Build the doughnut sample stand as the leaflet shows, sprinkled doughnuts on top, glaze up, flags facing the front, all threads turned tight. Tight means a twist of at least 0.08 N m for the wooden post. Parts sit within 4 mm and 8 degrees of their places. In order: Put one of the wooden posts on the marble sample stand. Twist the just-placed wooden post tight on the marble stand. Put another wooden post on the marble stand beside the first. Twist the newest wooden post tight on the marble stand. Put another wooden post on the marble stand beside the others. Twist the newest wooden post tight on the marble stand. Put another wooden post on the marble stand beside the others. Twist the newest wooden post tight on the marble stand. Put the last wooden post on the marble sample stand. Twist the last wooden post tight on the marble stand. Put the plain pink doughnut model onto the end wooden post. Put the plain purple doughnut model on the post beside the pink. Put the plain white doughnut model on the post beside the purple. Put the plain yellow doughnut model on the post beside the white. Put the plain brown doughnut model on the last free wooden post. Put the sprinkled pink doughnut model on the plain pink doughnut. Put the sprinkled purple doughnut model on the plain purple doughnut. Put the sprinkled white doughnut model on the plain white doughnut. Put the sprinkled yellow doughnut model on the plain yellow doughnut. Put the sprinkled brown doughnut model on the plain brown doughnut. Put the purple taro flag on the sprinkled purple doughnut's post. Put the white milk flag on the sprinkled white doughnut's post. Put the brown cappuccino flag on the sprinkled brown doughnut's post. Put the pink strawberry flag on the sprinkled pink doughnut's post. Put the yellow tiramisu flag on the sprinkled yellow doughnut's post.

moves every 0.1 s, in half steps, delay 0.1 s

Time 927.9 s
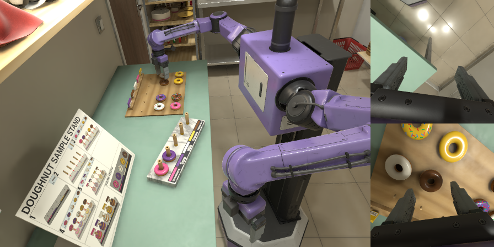C541 R447681567500600499565499424069e530617578 L520657328500600500552500414094e601583330

R489528605
R493536569
R496532536
hold
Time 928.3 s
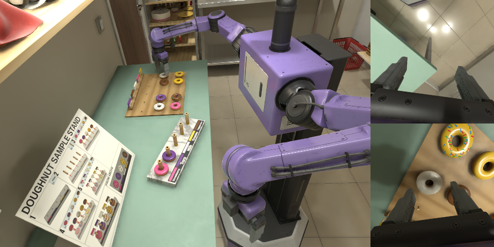C541 R445686583500600499567499426069e528616578 L520657328500600500552500414094e601583330

hold
hold
hold
R504514499
R504528501
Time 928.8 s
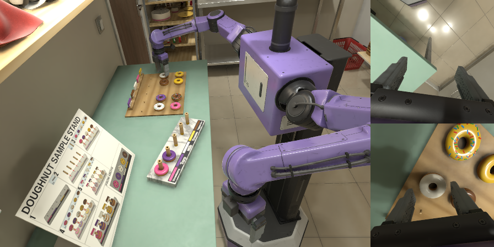C541 R445687585500600500567500426069e527616577 L520657328500600500552500414094e601583330

R506540501
R502538502
R502528502
hold
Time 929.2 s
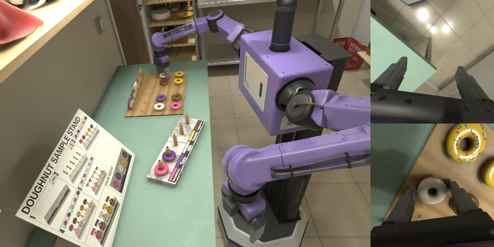C541 R446692585500600500567500426069e527616577 L520657328500600500552500414094e601583330

hold
R500500498502500502480
hold
hold
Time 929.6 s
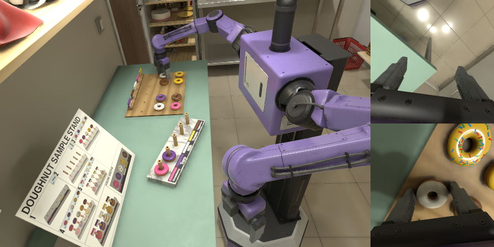C541 R446694585500600500567500426065e526616577 L520657328500600500552500414094e601583330

R500498500500500500500
hold
R500500500500500500493
R500500500
hold
R500500500500500500504
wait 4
R500474500
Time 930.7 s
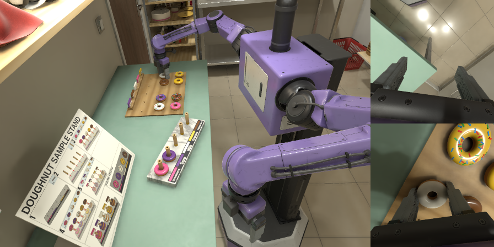C541 R446694585500600501567501426055e526616577 L520657328500600500552500414094e601583330

R501448496
R505424468
R513418438500504498500
R518434399500506498500
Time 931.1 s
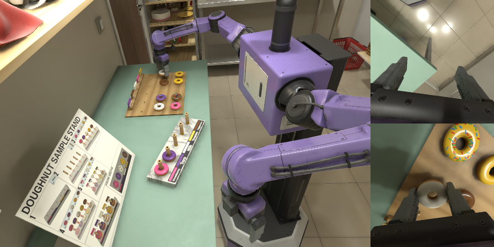C541 R446687583499600501567501426055e529617578 L520657328500600500552500414094e601583330

R525456373500508498500
R527476357500510498500
R528486350498510498500
R529488348498510498500
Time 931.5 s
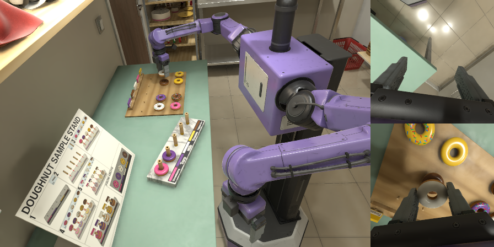C541 R449679563500600501563501423055e532619579 L520657328500600500552500414094e601583330

R529488348498510500500
R531488347500510500500
R531488347500510498500
R531490345498510498500
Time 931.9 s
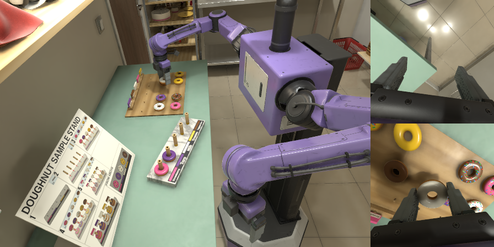C541 R453677540499600501559501419055e528615578 L520657328500600500552500414094e601583330

R529490346498510498500e436438461
R529490346498510500500
R531490345498510498500
R531488345498510498500
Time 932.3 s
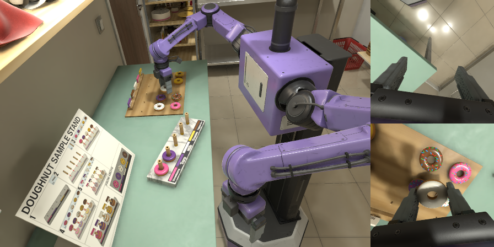C541 R457675516500600501554501416055e519605573 L520657328500600500552500414094e601583330

R531488347498510498500
R531488347498510500500e426440408
R529490348498510500500e430446399
R529490346498510500500e432454390
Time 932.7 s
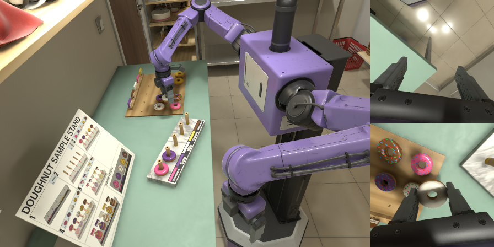C541 R461673492500600501550501413055e506594560 L520657328500600500552500414094e601583330

R529490346498510498500e439456383
R531488345498510498500e446462377
R531488345498510498500e455466373
R531490345498510500500e462474369
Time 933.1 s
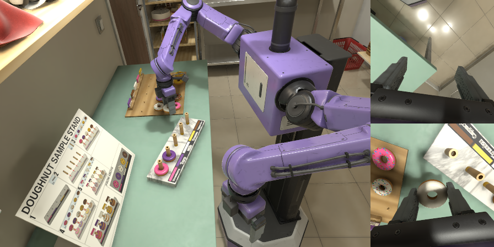C541 R464672469500600501545501411055e496586542 L520657328500600500552500414094e601583330

R529490348498510500500e470480367
R531492354498510500500e479488369
R529496364498508500500e485496380
R522512397498506500500
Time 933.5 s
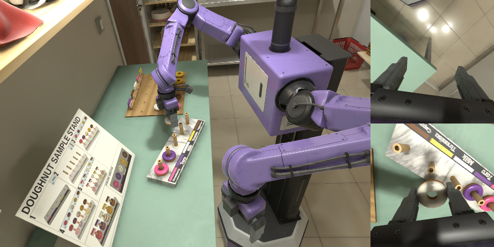C541 R468670445500600501540501408055e490582521 L520657328500600500552500414094e601583330

R515526431
R509528465
hold
R501508496
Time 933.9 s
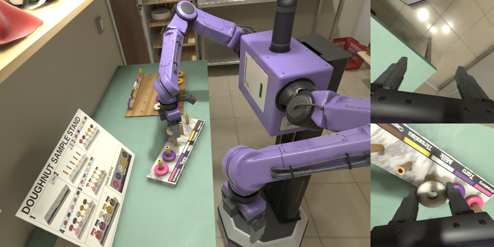C541 R470673434500600501538501408055e488584509 L520657328500600500552500414094e602583330

hold
hold
hold
R500510500
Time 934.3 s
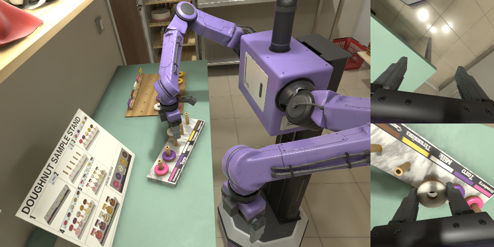C541 R470673434500600500538500408055e488584508 L520657328500600500552500414094e602583330

R498522500
R498530500
R498534500
R500542500
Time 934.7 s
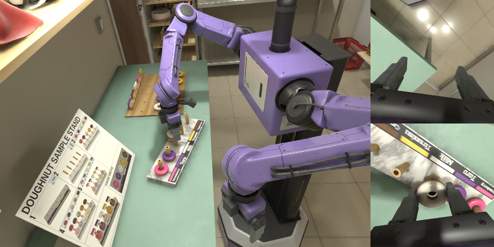C541 R470677434500600500538501408055e488585507 L520657328500600500552500414094e602583330

R500550500
R500556500e486532491
R500556500
R500548500
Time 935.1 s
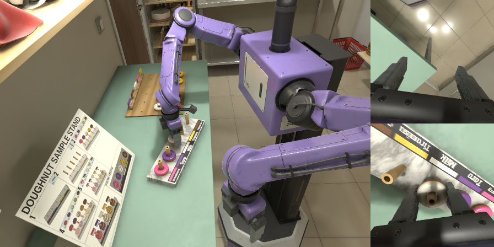C541 R470684434500600501538501408055e486588505 L520657328500600500552500414094e602583330

R500536500
R500522500
hold
hold
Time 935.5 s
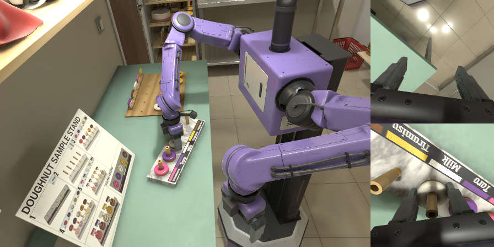C541 R470690434500600500538501408055e484592504 L520657328500600500552500414094e601583330

hold
R500500500500500500511
hold
hold
hold
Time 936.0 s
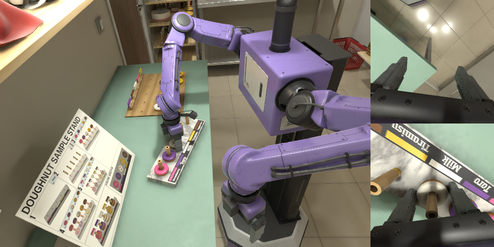C541 R470690434500600500538500408066e484592504 L520657328500600500552500414094e601583330

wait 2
R500476500
R500446500
R500406502e518456527
R500384510500500498504e523446538
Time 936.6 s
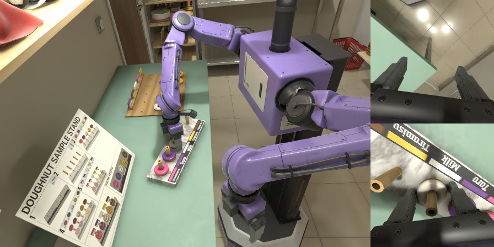C541 R470688433500600500538500408066e485591505 L520657328500600500552500414094e601583330

R500394545e524452568
R497422585500498498500e524462597
R497462622500496500500e525480621
R495490643500494500500e528496633
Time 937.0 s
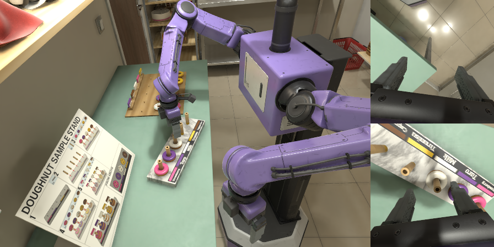C541 R470671438500600500538500408070e489583513 L520657328500600500552500414094e601583330

R495508653500494500500e533508638
R496514655502494498500e540520639
R496516655502494500500e550528638
R498518654502494500500e559540636
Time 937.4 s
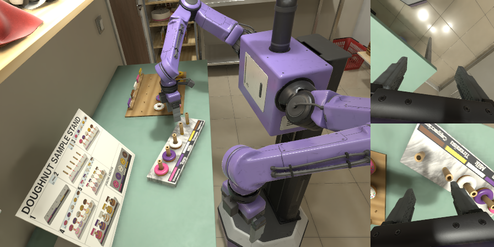C541 R469670461499600499541499409070e494583535 L520657328500600500552500414094e602583330

R496518655502494500500e569548634
R498518654502494500500e578560628
R498518656502494500500e589572621
R498520654502494500500e597588613
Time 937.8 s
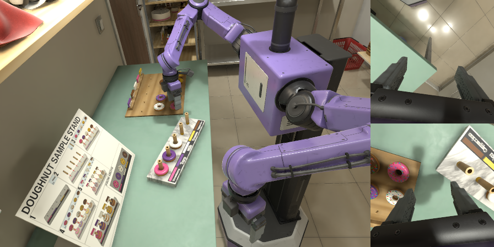C541 R469673485499600499544499410070e505590557 L520657328500600500552500414094e602583330

R498520654502494500500e605606603
R498522654502494498500e608624586
R496522655502494500500
R496524653502494500500
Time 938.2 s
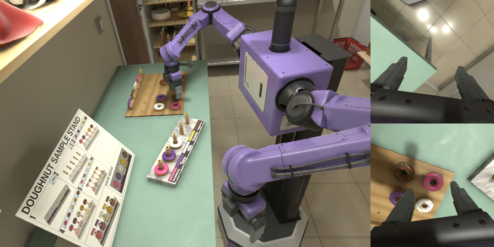C541 R469675509499600499547499412070e522606574 L520657328500600500552500414094e601583330

R497524652504494499500
R497524652504494499500
R498524654504494499500
R498526654503494497500
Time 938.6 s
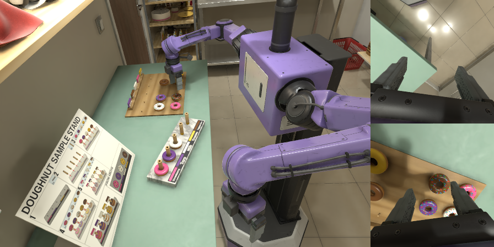C541 R468678533499600498550499413070e539630580 L520657328500600500552500414094e602583330

R499526648
R500530635503496497500
R501536602
R501542567
